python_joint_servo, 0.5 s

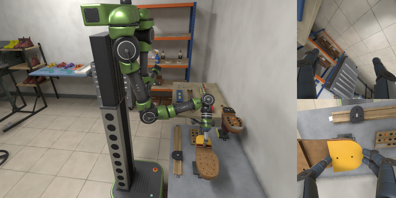R joints -14 7 97 -42 -110 -89, 496 -188 1019, 0 0 -100, 0 100 0, 71, tips 0 -44 145, 12 45 146, -12 44 146. L joints 79 -14 117 -28 -108 -33, 83 564 1004, -2 48 -88, -70 -63 -33, 126, tips 0 75 145, 12 -74 147, -12 -74 147. Torso joints 818. Base. Camera 306 -954 1703, -16 86 -48, 99 16 -3
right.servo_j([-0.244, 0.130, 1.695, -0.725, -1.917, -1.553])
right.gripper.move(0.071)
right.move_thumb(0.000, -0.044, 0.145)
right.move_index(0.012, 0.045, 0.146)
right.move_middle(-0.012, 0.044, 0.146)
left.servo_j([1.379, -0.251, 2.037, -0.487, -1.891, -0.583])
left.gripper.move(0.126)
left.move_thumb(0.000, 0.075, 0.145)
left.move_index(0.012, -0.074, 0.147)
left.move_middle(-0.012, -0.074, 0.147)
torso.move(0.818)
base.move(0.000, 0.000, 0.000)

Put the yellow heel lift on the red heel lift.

right.servo_j([-0.244, 0.129, 1.671, -0.719, -1.899, -1.536])
right.gripper.move(0.057)
right.move_thumb(0.000, -0.010, 0.136)
right.move_index(0.012, 0.015, 0.141)
right.move_middle(-0.012, 0.015, 0.141)
left.servo_j([1.375, -0.250, 2.037, -0.488, -1.893, -0.580])
